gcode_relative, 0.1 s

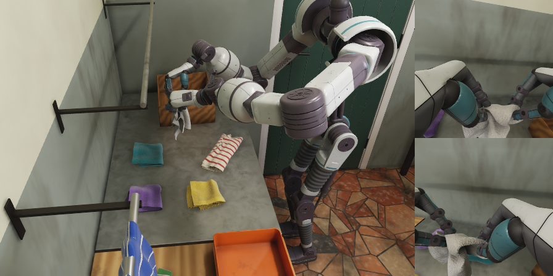R 680 -41 1089, 11 52 -85, 99 -6 9, 1, tips 21 43 154, 29 65 155, 6 64 155. L 678 50 1106, 22 -62 -75, -97 -15 -16, 3, tips 11 -39 153, 29 -59 154, 6 -66 157. Base. Camera 666 1351 1913, -7 -79 -60, -100 10 -1

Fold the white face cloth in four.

T1 G91 G1 X0.0 Y-0.5 Z0.3 A-0.2 B0.0 C0.0 S0.0
T2 G91 G1 X0.0 Y0.3 Z0.6 A-0.2 B0.0 C0.0 S7.3
T2 M100 (thumb) -1.0 16.0 4.0
T2 M100 (index) 0.5 -17.1 3.0
T2 M100 (middle) -0.1 -12.1 2.0
